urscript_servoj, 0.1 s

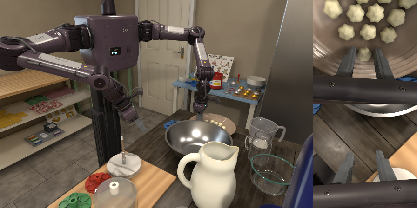R joints 88 64 -111 122 -38 -9 -100, 437 -122 154, 26 46 -85, 87 -50 0, 35. L joints 85 49 -121 90 -55 -3 -34, 463 293 25, 0 0 -100, 26 -96 0, 30. Torso joints 911. Base. Camera 1023 -602 618, -65 63 -43, 70 72 0
servoj([1.5378, 1.1091, -1.9385, 2.1363, -0.6700, -0.1597, -1.7414]) # right
rq_move(173) # right
servoj([1.4906, 0.8598, -2.1175, 1.5767, -0.9600, -0.0565, -0.5904]) # left
rq_move(186) # left
set_torso([0.911])
set_base([0.000, 0.000, 0.0000])

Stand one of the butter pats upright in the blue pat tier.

servoj([1.5376, 1.1098, -1.9388, 2.1372, -0.6696, -0.1603, -1.7417]) # right
servoj([1.4877, 0.8589, -2.1175, 1.5741, -0.9560, -0.0580, -0.5918]) # left
rq_move(193) # left
set_base([0.000, 0.000, -0.0001])
